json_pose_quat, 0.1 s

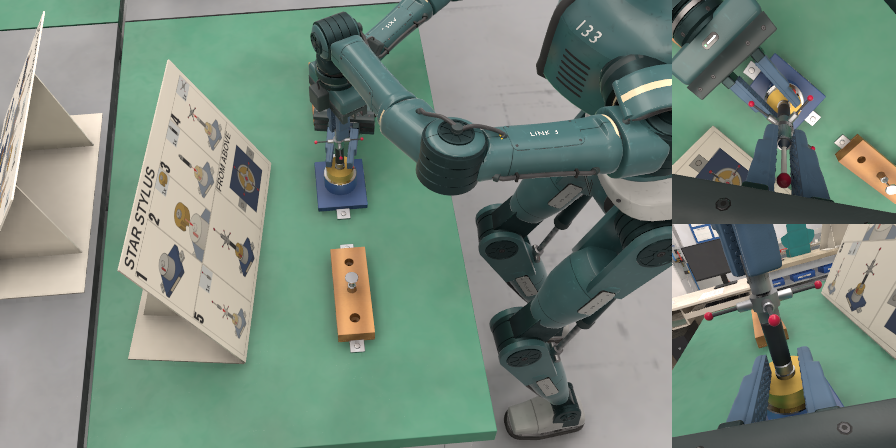R 491 2 70, 17 97 -15, 99 -17 0, 26. L 491 8 158, 0 0 -100, -45 89 0, 13. Base. Camera 536 1061 1310, -2 -59 -80, -100 6 -2
{"right": {"position": [0.491, 0.002, 0.070], "rotation": [0.420, -0.579, -0.488, -0.500], "gripper": 0.026}, "left": {"position": [0.491, 0.008, 0.158], "rotation": [0.001, 0.233, -0.973, 0.000], "gripper": 0.013}, "base": [0.000, 0.000, 0.000]}

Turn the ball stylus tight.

{"right": {"position": [0.491, 0.000, 0.061], "rotation": [0.415, -0.586, -0.492, -0.493]}, "left": {"position": [0.493, 0.007, 0.157], "rotation": [0.001, -0.010, -1.000, 0.000], "gripper": 0.010}}
